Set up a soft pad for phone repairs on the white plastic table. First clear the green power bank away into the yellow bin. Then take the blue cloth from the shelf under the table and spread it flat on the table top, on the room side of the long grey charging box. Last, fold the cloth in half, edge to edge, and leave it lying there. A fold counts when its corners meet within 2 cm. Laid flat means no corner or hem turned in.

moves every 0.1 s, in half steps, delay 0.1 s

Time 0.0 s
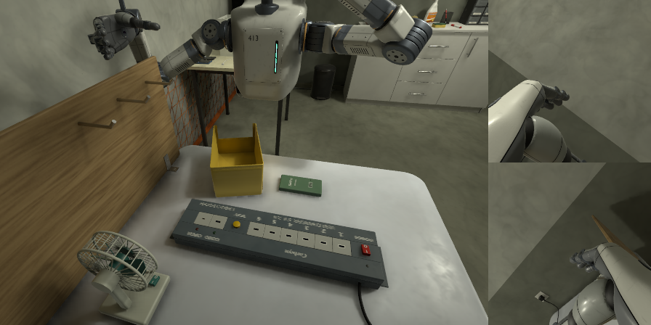C538 R436519389576504435435501424096t515488623i521606624m504606625r487607622l472604602e410572481 L528487364438509422431541559096t515512623i521394624m504394625r487393622l472396602e595533408

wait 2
L499506497501500498500
L498512495504502497500
L498520490507502495500
L496526487508504493500e499520497
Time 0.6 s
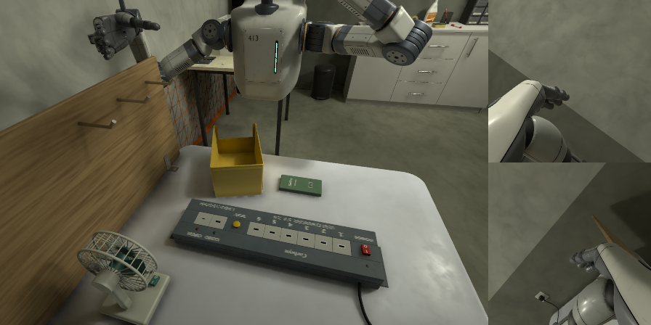C538 R436519389576504435435501424096t515488623i521606624m504606625r487607622l472604602e410572481 L528490363438513423432541561096t515512623i521394624m504394625r487393622l472396602e596534408

L495534484510506489500e501526498
L494544481513506488500e504528500
L497552480513506487500e507526504
L495558479514508485500e504532504
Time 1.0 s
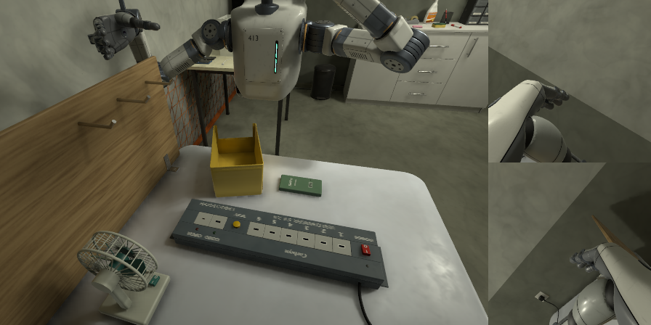C538 R436519389576504435435501424096t515488623i521606624m504606625r487607622l472604602e410572481 L527498360436523426438541567096t515512623i521394624m504394625r487393622l472396602e596538408

L496564478515510483500e508538506
L495572479518512482500e511538510
L498578481518512482500e512542513
L498582486518514482500e508542515
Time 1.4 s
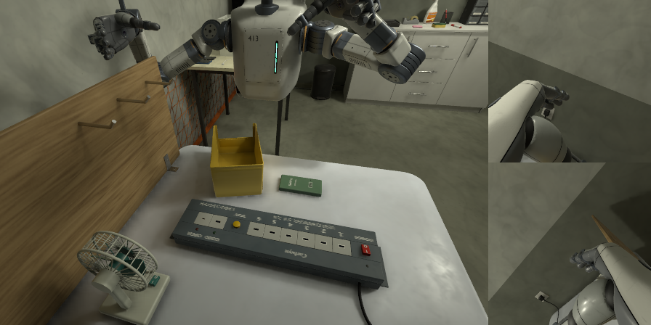C538 R436519389576504435435501424096t515488623i521606624m504606625r487607622l472604602e410572481 L526516355435542437450539577096t515512623i521394624m504394625r487393622l472396602e598548411

L499588488521516481500e512546517
L503590490521516481500e510546521
L505594494519516480500e514544525
L504594500518518482500e517540529
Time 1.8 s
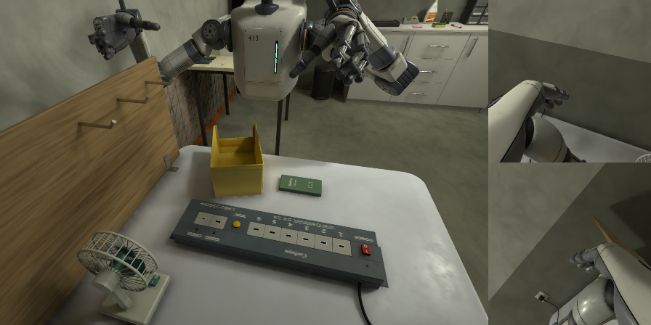C538 R436519389576504435435501424096t515488623i521606624m504606625r487607622l472604602e410572481 L526533354435557450463533587096t515512623i521394624m504394625r487393622l472396602e600556414

L507594504517520484500e517542533
L512594508516520486500e517540538
L513594513514520485500e520532539
L516592517513520487500e521530542
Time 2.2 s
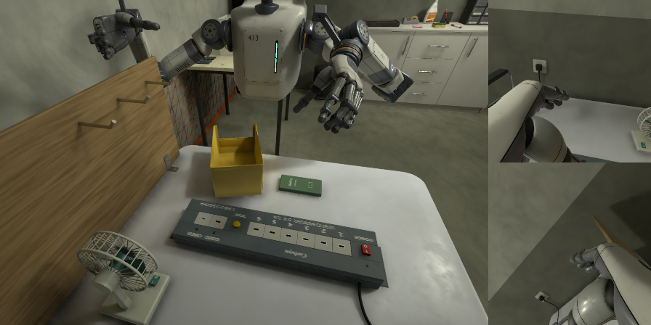C538 R436519389576504435435501424096t515488623i521606624m504606625r487607622l472604602e410572481 L529557356437571470483525595096t515512623i521394624m504394625r487393622l472396602e605567423

L519584521513518488500e519528543
L521582524513518488500e519524546
L522580527510518489500e519518546
L522576527509518491500e519514546
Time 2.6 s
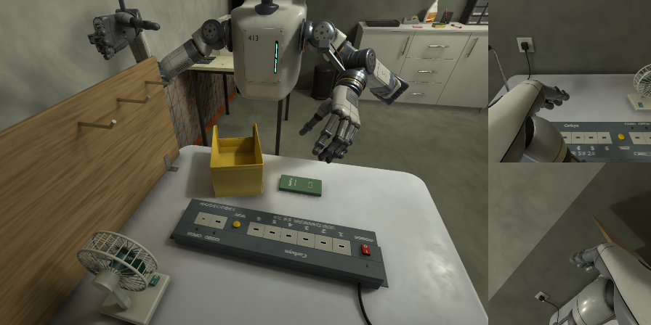C538 R436519389576504435435501424096t515488623i521606624m504606625r487607622l472604602e410572481 L533575362440578485498517598096t515512623i521394624m504394625r487393622l472396602e609572433

L526572529509518491500e519510546
L528566530506516492500e519504546
L527560531505514494500e520500544
L526554529504512493500e518498540
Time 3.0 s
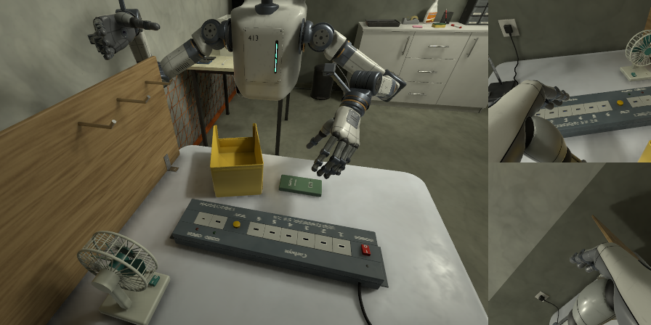C538 R436519389576504435435501424096t515488623i521606624m504606625r487607622l472604602e410572481 L538589368442582495510513599096t515512623i521394624m504394625r487393622l472396602e613573441

L526550529504512493500e517496538
L526546529503510495500
L527542527501510494500
L526536524500510496500
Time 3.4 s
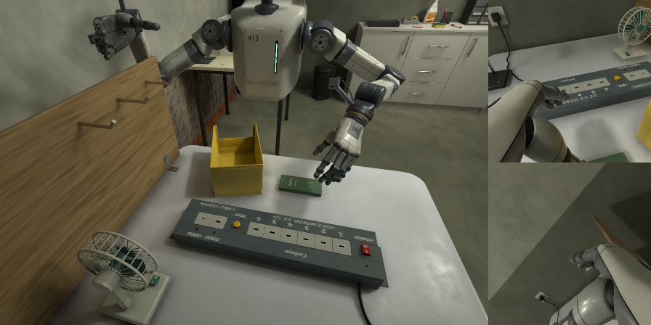C538 R436519389576504435435501424096t515488623i521606624m504606625r487607622l472604602e410572481 L545600375447585502520510598096t515512623i521394624m504394625r487393622l472396602e617572451

L522532522500508496500
L520530522500506496500e512484522
L520526519500506496500e512482520
L518522518500506496500e510486516
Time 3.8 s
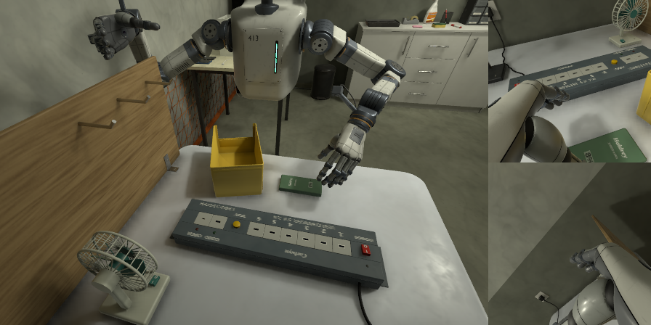C538 R436519389576504435435501424096t515488623i521606624m504606625r487607622l472604602e410572481 L549606379449586504524510597096t515512623i521394624m504394625r487393622l472396602e619570455

L517518515500504496500e506488514
L513514513500504496500e505490512
L511512510e504492509
L510510507499502497500e504494506
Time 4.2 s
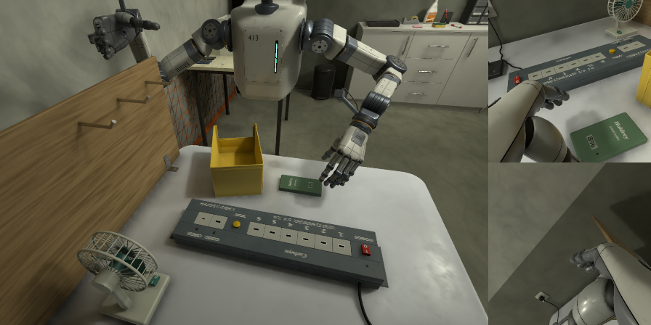C538 R436519389576504435435501424096t515488623i521606624m504606625r487607622l472604602e410572481 L552610383452587506528509596096t515512623i521394624m504394625r487393622l472396602e620567459

L506506505e503494504
L503502504
hold
hold
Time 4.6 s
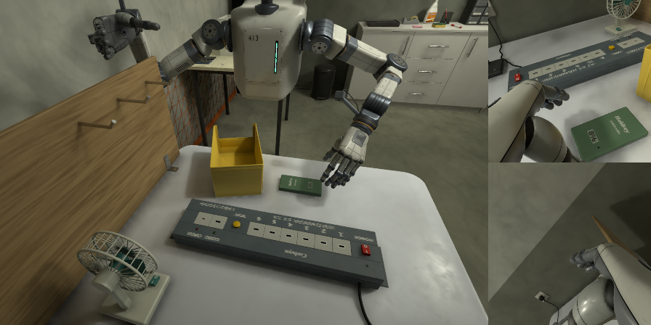C538 R436519389576504435435501424096t515488623i521606624m504606625r487607622l472604602e410572481 L554611383453588506528509595096t515512623i521394624m504394625r487393622l472396602e621566460

L473516504r500504500l500502501
L448532510500498500500t500493502i500504501m500502500r500506500l500504502
L438536511500496500500t500496501m500505500r500504500l500503501
L440534512500496500500t500496501i500507501m500505500r500505500l500501501
